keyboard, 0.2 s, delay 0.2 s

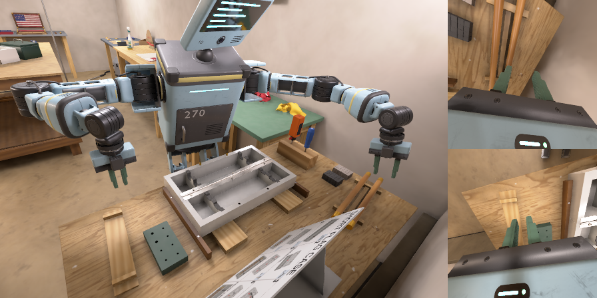R -296 484 531, 0 100 -1, 81 0 59, 17. L 622 476 640, 17 97 -18, 71 -24 -66, 44. Base. Camera 643, 3 54 84, 100 -6 0

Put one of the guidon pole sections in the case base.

L> a1 f31 w2 e1
